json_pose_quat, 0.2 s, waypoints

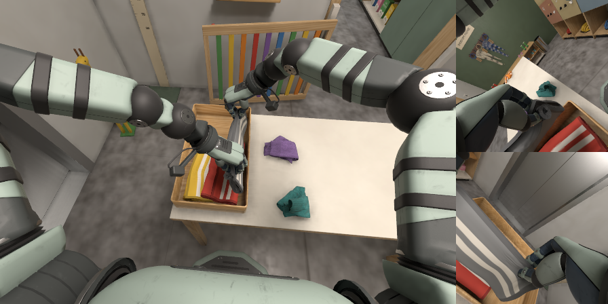R 555 24 212, 0 1 -100, 6 100 1, 2, tips 14 24 105, 18 39 104, 4 39 105, -11 39 102. L 363 19 210, 1 -7 -100, 1 100 -7, 6, tips 11 -32 104, 15 -50 104, 3 -50 105, -11 -44 102. Base. Head 5 58. Camera 124 7 686, 53 5 -85, 9 -100 0
{"right": {"position": [0.555, 0.024, 0.212], "rotation": [0.002, 0.032, 0.999, 0.003], "gripper": 0.002, "thumb": [0.014, 0.024, 0.105], "index": [0.018, 0.039, 0.104], "middle": [0.004, 0.039, 0.105], "ring": [-0.011, 0.039, 0.102]}, "left": {"position": [0.363, 0.019, 0.210], "rotation": [0.004, 0.006, 0.999, -0.033], "gripper": 0.006, "thumb": [0.011, -0.032, 0.104], "index": [0.015, -0.050, 0.104], "middle": [0.003, -0.050, 0.105], "ring": [-0.011, -0.044, 0.102]}, "base": [0.000, 0.000, 0.000], "head": [0.087, 1.011]}

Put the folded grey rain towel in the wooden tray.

{"right": {"position": [0.554, 0.024, 0.197], "gripper": 0.000, "thumb": [0.016, 0.056, 0.091], "index": [0.015, 0.022, 0.096], "middle": [0.004, 0.029, 0.100], "ring": [-0.011, 0.038, 0.102]}, "left": {"position": [0.362, 0.020, 0.196], "rotation": [0.004, 0.005, 0.999, -0.033], "gripper": 0.000, "thumb": [0.016, -0.060, 0.090], "index": [0.016, -0.036, 0.098], "middle": [0.004, -0.041, 0.101], "ring": [-0.010, -0.042, 0.101]}}
